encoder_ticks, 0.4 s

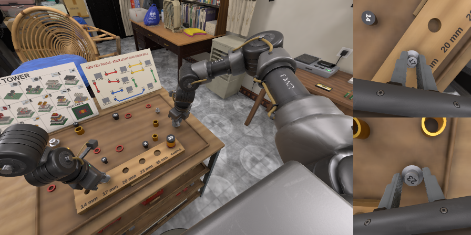R joints 101 36 -121 99 -55 -3 -49, 575 -278 44, 19 7 -98, 34 -94 0, 35. L joints 97 25 -110 126 -58 -16 -53, 438 96 67, 16 -27 -95, -86 -50 0, 16. Torso joints 705. Base. Camera 122 -38 594, 63 -33 -71, -46 -89 0
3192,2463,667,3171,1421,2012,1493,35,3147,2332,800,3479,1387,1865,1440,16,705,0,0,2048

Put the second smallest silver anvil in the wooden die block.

3192,2463,667,3171,1421,2012,1493,35,3131,2330,795,3469,1392,1852,1427,0,705,0,0,2048
